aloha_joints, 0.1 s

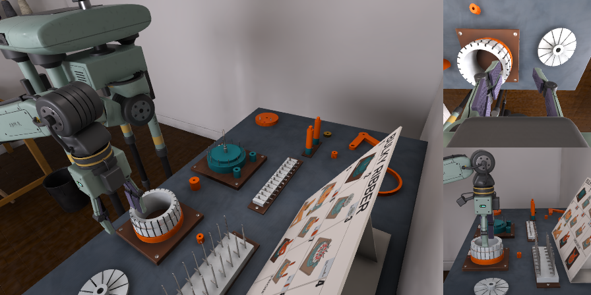R joints 98 105 -72 107 111 -102 14, 557 -293 123, -1 1 -100, 0 -100 -1, 58. Torso joints 579. Base. Camera 983 -438 516, -55 62 -55, 79 60 -11
[1.709, 1.835, -1.256, 1.868, 1.933, -1.788, 0.239, 0.48, 0.579, 0.000, 0.000, 0.000]

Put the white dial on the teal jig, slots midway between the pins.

[1.703, 1.804, -1.303, 1.778, 1.863, -1.774, 0.135, 0.36, 0.579, 0.000, 0.000, 0.000]
